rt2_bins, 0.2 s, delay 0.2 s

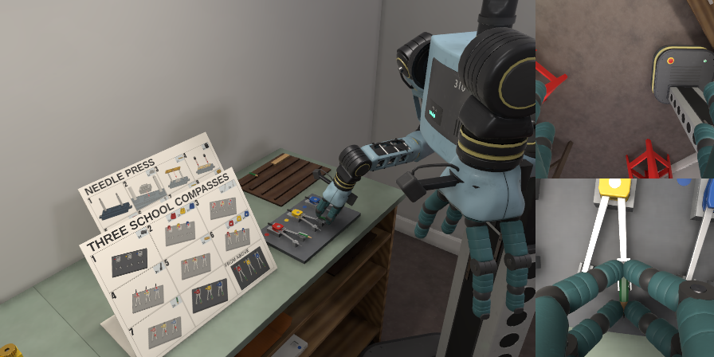R 308 -235 53, 27 -26 -93, -69 -72 0, 0, tips 19 -7 131, 19 6 131, -19 7 131, -19 -8 132. L 351 449 468, 0 0 -100, 0 -100 0, 112, tips 19 66 131, 19 -66 131, -19 -66 131, -19 66 131. Base. Camera 622 794 814, -12 -85 -51, -98 17 -5

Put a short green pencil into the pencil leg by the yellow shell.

0 128 128 126 128 128 130 255 128 128 128 128 128 128 128 128 128 128 128 128 128 128 128 128 128 128 0 128 128 128 128 128 128 128 128 128 128 128 128 128 128 128
